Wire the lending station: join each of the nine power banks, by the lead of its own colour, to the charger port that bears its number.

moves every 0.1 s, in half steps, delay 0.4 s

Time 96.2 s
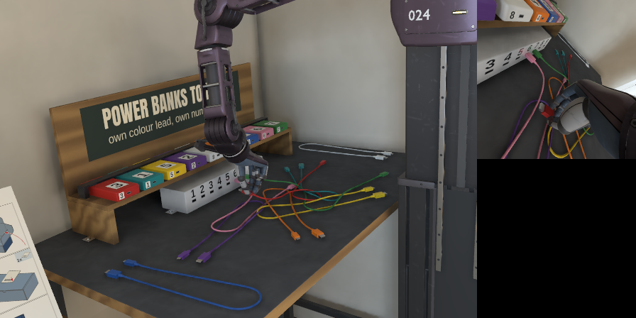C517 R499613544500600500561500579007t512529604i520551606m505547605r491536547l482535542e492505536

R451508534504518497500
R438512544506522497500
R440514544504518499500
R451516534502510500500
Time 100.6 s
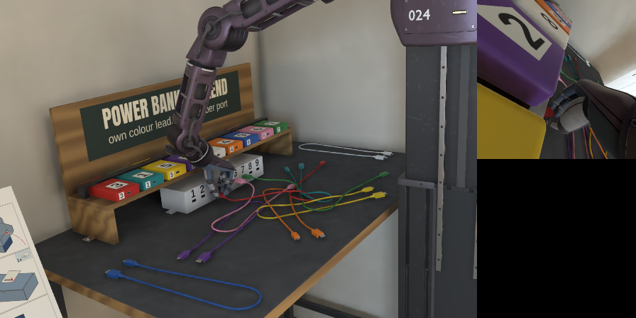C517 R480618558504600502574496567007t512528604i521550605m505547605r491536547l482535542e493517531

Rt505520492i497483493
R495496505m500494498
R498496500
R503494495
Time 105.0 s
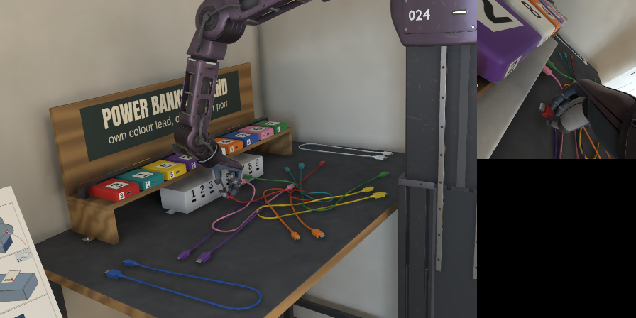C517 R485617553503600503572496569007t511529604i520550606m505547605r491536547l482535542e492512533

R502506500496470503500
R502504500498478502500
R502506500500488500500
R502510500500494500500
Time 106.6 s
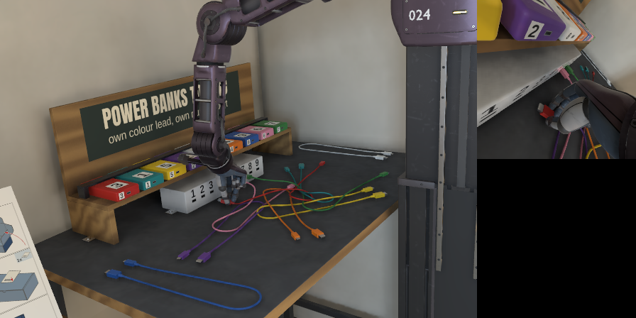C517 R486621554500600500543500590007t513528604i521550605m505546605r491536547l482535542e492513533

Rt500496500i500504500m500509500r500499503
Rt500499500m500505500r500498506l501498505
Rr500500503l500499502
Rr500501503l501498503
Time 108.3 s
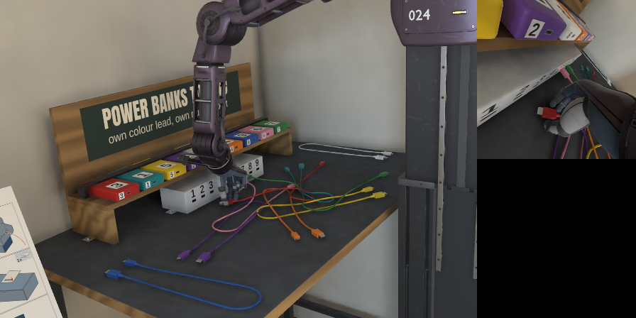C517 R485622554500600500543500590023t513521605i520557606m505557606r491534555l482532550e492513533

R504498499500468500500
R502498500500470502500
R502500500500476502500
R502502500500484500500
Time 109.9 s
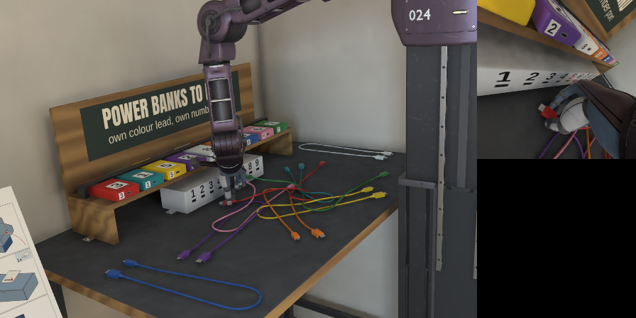C517 R485622555500600500502500600013t513525606i520551606m505551606r491534555l482532550e492512534

Rm500489495l501501498
Rt503523491i498488495r500500498l501500498
R502492498500502500500r500500498
R505482495500506500500r500500498l500500498
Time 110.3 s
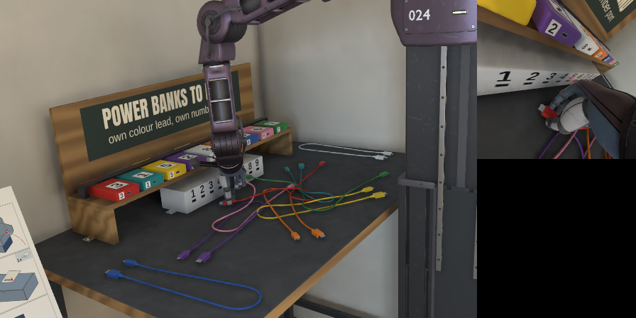C517 R485622555500600500503500600011t512527605i520550606m505551605r491534553l482533548e492512534

R511480490500512500500
R516480485500520500500r500500498l500500498
R521480481500528500500
R525478480500532500500
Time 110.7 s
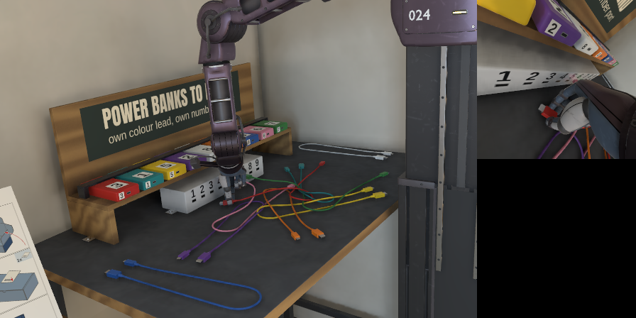C517 R486621555500600500504500600010t512527605i520550605m506551605r492534551l483533546e492511534

R527480478500534500500r500501498l500501499
R527482478500534500500
R527486478500534500500
R527492478500534498500
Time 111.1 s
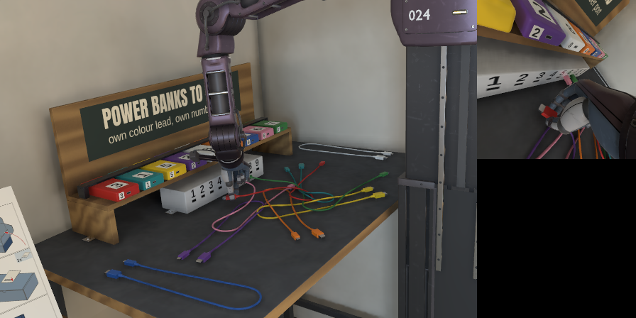C517 R489617552500600500520500598010t512527605i520550605m506551605r492534549l482533544e492507536

R525494478500532498500
R521496481500528500500
R516496485502520500500
R513496490500514500500
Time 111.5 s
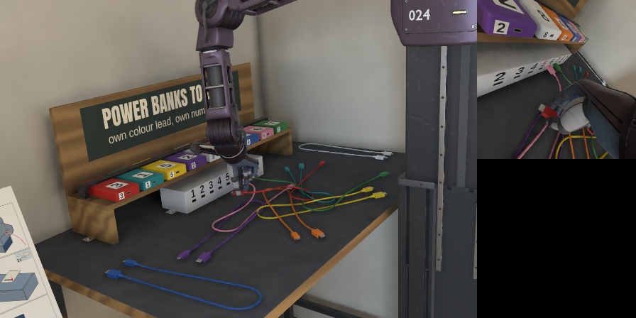C517 R495614547499600500544500590010t512527605i520550605m506551605r492535548l482534543e492505537

R507498495
Rt504523491i498489496m498488495r500501499l500501499
hold
hold
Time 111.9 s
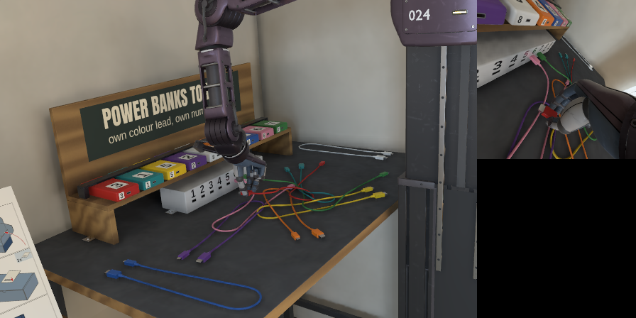C517 R498613544500600501559500580010t512527605i520550605m506551605r492535548l482534543e492505537

hold
hold
R487500508502502498500
R471502519504506497500
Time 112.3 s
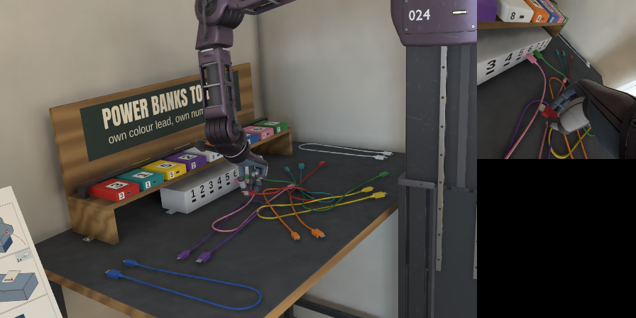C517 R499613544500600500561500579010t513527605i520550605m505550605r492536547l482535542e492505537

R453506534504508497500
R438510544504510497500
R440512544504508497500e494530477
R451514536502506500500e497534478
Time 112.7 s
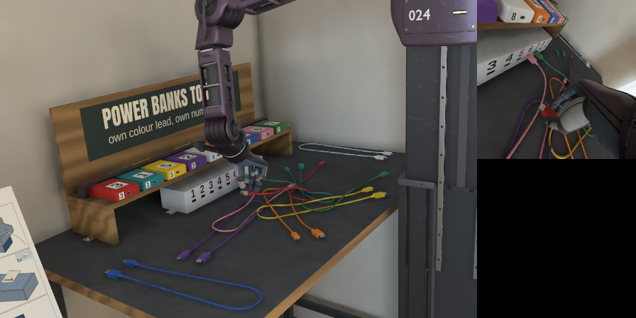C517 R497613545501600501562499579010t513527605i519550605m504550605r492536547l482535542e492505536

R465510524
R480504517
R491500505
hold
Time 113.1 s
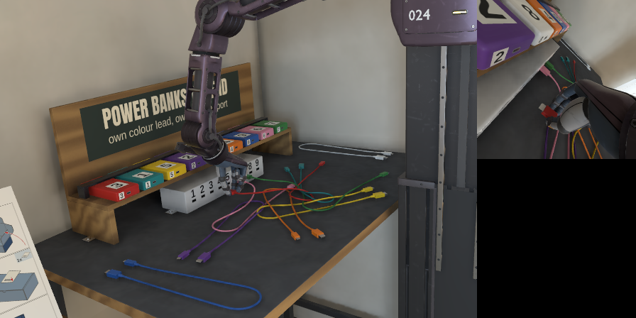C517 R485616554503600503567496575010t513527605i519550605m504550605r492536547l482535542e491511533

hold
R498498502t502523491m500490495
R495498507
R495500507
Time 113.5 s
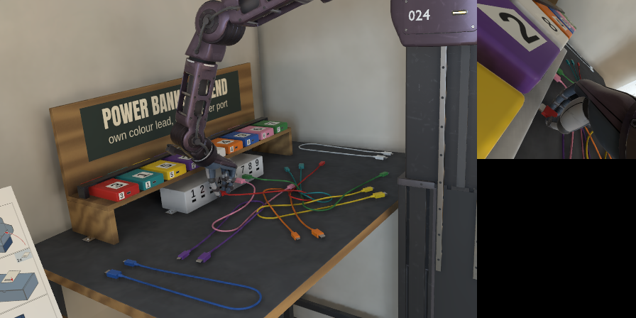C517 R481617557503600503567496574010t513527605i519550605m504550605r492536547l482535542e492513532

R493500505
R492498503
R492498501
hold
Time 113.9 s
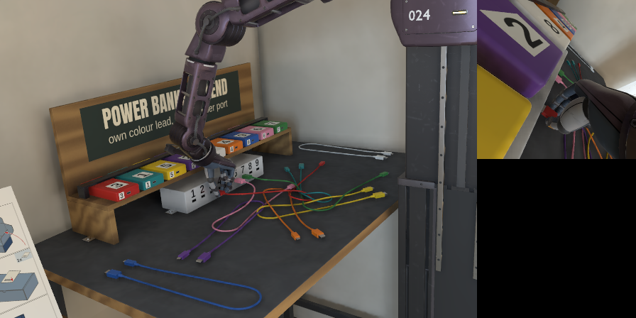C517 R480617559502600503567496574010t513527605i519550605m505550605r492536547l482535542e492514532

R496498503
hold
hold
R496498503504500497500t505532484i498483493m500485492
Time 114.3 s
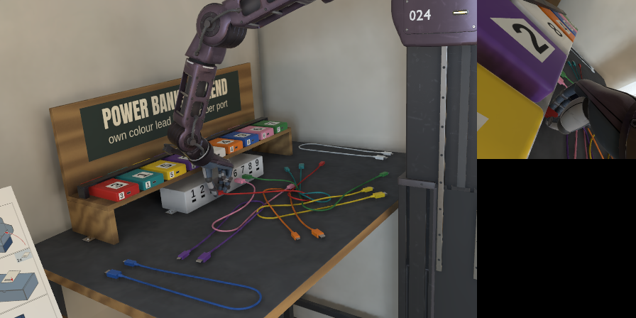C517 R479617559503600503567496574010t512527605i519550605m504550605r492536547l482535542e492515532

R494498501507500495500t506537480i497480491m500482490
R490498500508500497500t506538479m499481489
R488498502506500497500
R490500502
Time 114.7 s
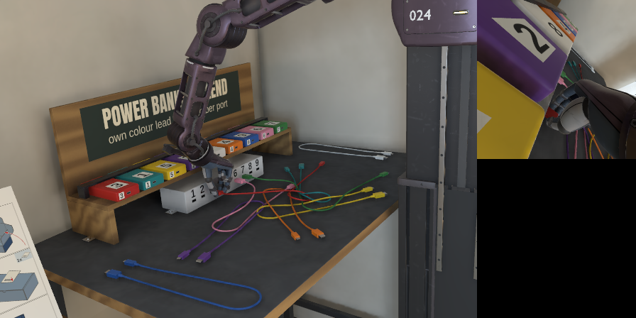C517 R479617559504600503567495574010t512527605i520550605m505550605r492536547l482535542e492515531

R490498502502498500500
R488498502502498502500
hold
R488500504t508537479i495479490
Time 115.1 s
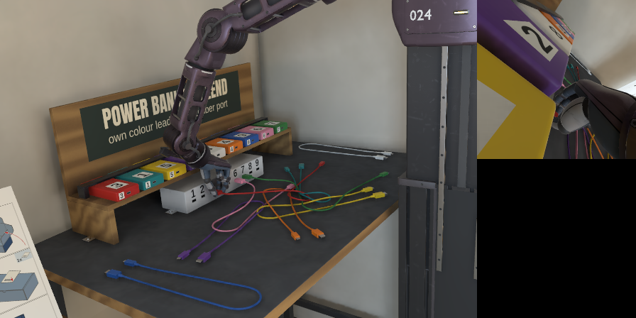C517 R478617559507600507567490573009t511528604i521550605m505550605r492536547l482535542e492518529

hold
hold
hold
R488498502
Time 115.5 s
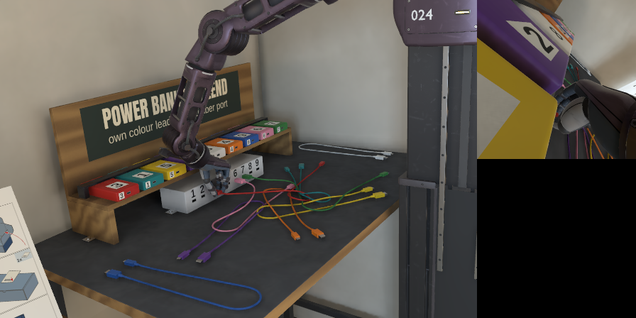C517 R478617559507599507567490573009t511528604i521550606m505551605r492536547l482535542e492518529

R486498504
R484498504498498502500
R483498507t509536479m499480488
hold
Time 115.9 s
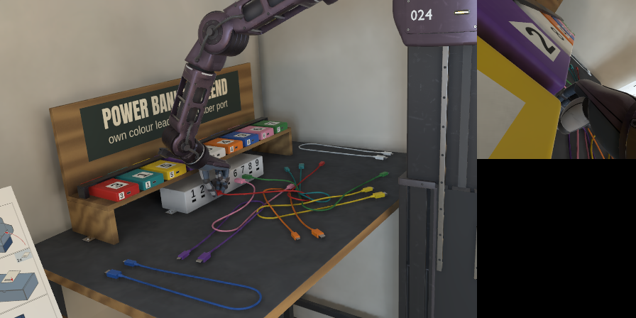C517 R477617559507599508567490573009t511529604i520551606m505551606r492536547l482535542e492519529

hold
hold
R488498504
R487498506
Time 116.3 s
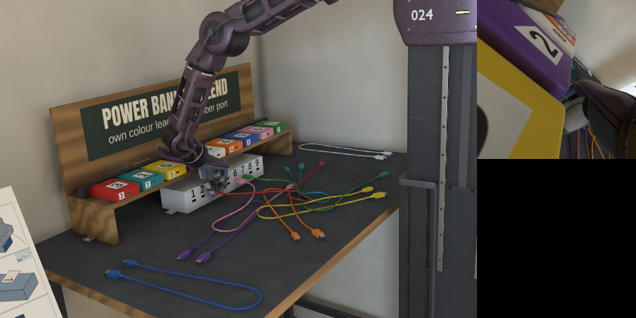C517 R477617560507600506567491574009t511529604i520551606m504551606r492536547l482535542e492519529

R485498506
R485498508t511535480i496477489m500479488
R485498506t508536479i497479490m500480489
hold
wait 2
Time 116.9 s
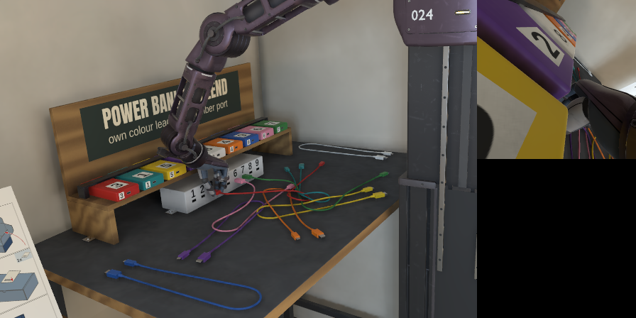C517 R476617560507600506567490574009t509529604i520551606m504552606r492536547l482535542e492520529

R492498501t511533482i500480491m499480489
R496498501t511530485i501482492m499482491
R500498500t510527488i500484494m499484492
R500498502t508526488i496486494
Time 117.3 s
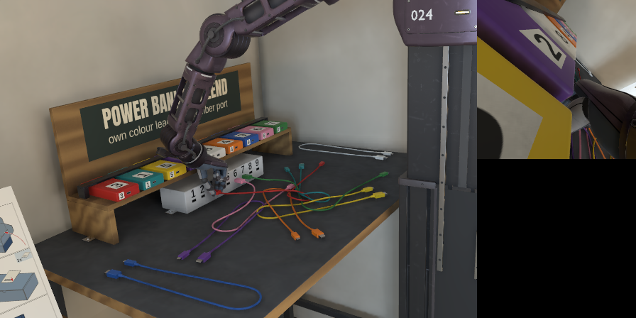C517 R476617561507600507567490574009t507530603i516551606m505552606r492536547l482535542e492520528

Rt507525489i496487495m500486493
Rt507524490m500487494
Rt508523491
Ri499487495
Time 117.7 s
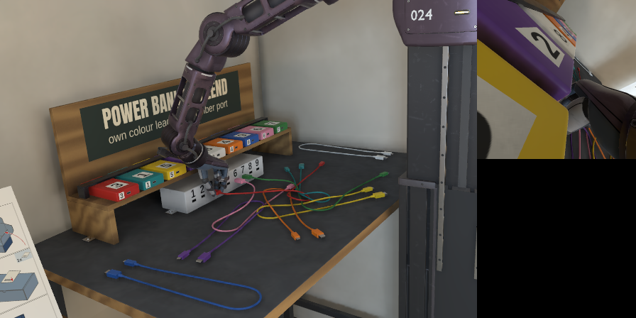C517 R477617560506600507567491574009t509529604i521551606m504552606r492536547l482535542e492519529

R500498500t506517494i499491497m500490496
Rt502506498i500497499m501497499
R500498500t500499500i499501500m500501500
Rt500497500i499503500m500503500
Rt500496500i499505500m499505500
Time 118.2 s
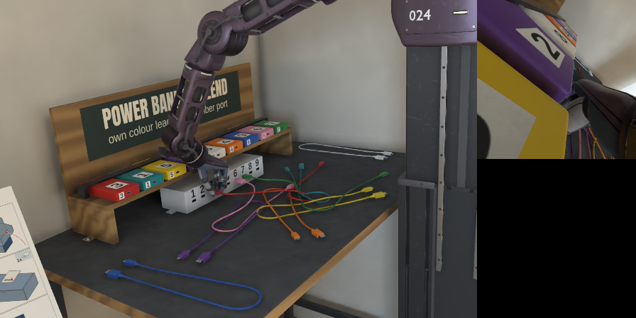C517 R476617560506600507567491574010t508528604i520551606m505552606r492536547l482535542e492518529

Rt503494500i500506500m500506499r500500503l501498502
Rt504496500i501506499m500503499r500499503l500499504
Rm501500499r500498506
Ri502503500r500500504l500500505
Rt501500500r500500503
